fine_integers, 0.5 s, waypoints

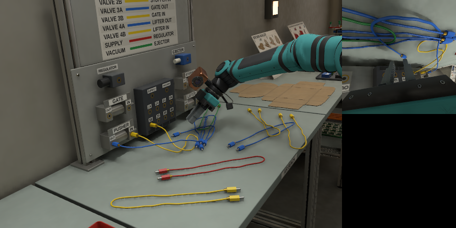R 859 238 56, 11 69 -71, -99 16 0, 23. Camera -236 702 472, 90 -31 -31, -35 -93 -7
85900,23812,5600,-16039,18742,6548,2283

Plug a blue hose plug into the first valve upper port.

85546,25266,6835,-16132,18937,6521,2283
